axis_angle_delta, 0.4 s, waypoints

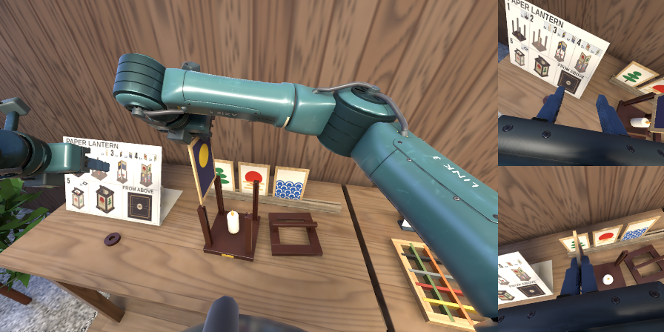R 532 60 393, 67 -20 -72, -29 -96 0, 4. L 481 311 354, 70 1 -71, 0 -100 0, 52. Base. Camera 115 -10 607, 79 -9 -60, -11 -99 0

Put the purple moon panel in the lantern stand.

right position: 0.0 0.0 -0.9; rotation: 0.54 0.77 0.35 0.1; gripper: 0.0
left position: 0.0 0.0 0.0
